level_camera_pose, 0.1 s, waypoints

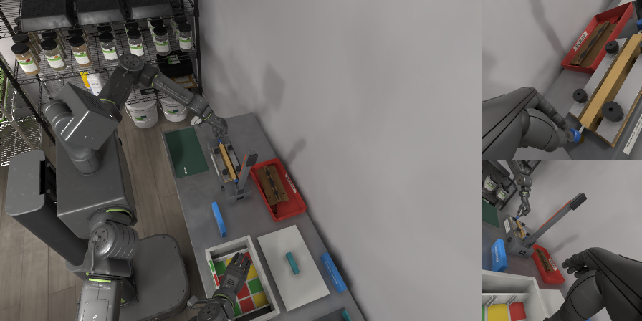R 41 936 267, 17 89 42, 34 -45 83, 81, tips 13 -11 103, 18 89 104, 3 89 105, -11 90 102, -24 88 86. L -26 1026 889, 0 100 0, -100 0 0, 0, tips 13 -33 105, 14 -45 106, 6 -36 62, -8 -34 55, -18 -33 50. Base. Camera 1978, 5 80 59, 100 -7 0
R510734317517589542534455583081t500500500i500500500m500500500r500500500l500500500 L493756472500600500400500500000t500500500i500500500m500500500r500500500l500500500 B500500500

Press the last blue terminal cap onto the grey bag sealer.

L493757472500600500400500500000t500496500i501504499l500500499
